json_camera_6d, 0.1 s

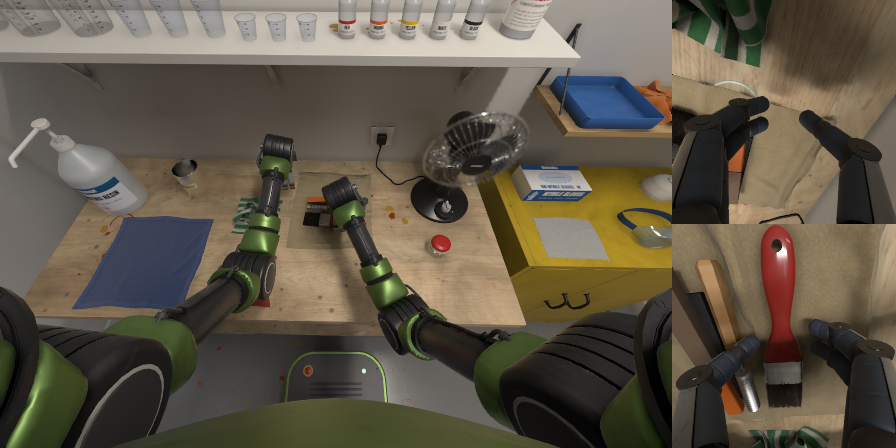R 14 -17 886, 0 53 85, -6 85 -53, 50, tips 0 -34 146, 12 33 147, -12 33 147. L -172 -159 928, -2 47 88, -17 -87 46, 30, tips 0 24 146, 12 -23 146, -12 -23 146. Base. Head 0 58. Camera 1677, 0 -53 -85
{"right": {"position": [0.014, -0.017, 0.886], "rotation": [0.998, 0.047, -0.033, -0.058, 0.845, -0.531], "gripper": 0.050, "thumb": [0.000, -0.034, 0.146], "index": [0.012, 0.033, 0.147], "middle": [-0.012, 0.033, 0.147]}, "left": {"position": [-0.172, -0.159, 0.928], "rotation": [-0.985, 0.142, -0.093, -0.169, -0.870, 0.464], "gripper": 0.030, "thumb": [0.000, 0.024, 0.146], "index": [0.012, -0.023, 0.146], "middle": [-0.012, -0.023, 0.146]}, "base": [0.000, 0.000, 0.000], "head": [0.001, 1.013]}

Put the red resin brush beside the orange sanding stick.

{"right": {"position": [0.003, -0.019, 0.887], "rotation": [0.998, 0.048, -0.032, -0.058, 0.846, -0.530], "gripper": 0.061, "thumb": [0.000, -0.039, 0.146], "index": [0.012, 0.038, 0.147], "middle": [-0.012, 0.039, 0.147]}, "left": {"position": [-0.172, -0.159, 0.928], "rotation": [-0.986, 0.142, -0.093, -0.169, -0.870, 0.464], "gripper": 0.030, "thumb": [0.000, 0.025, 0.146], "index": [0.012, -0.023, 0.147], "middle": [-0.012, -0.023, 0.146]}, "base": [0.000, 0.000, 0.000], "head": [0.000, 1.013]}
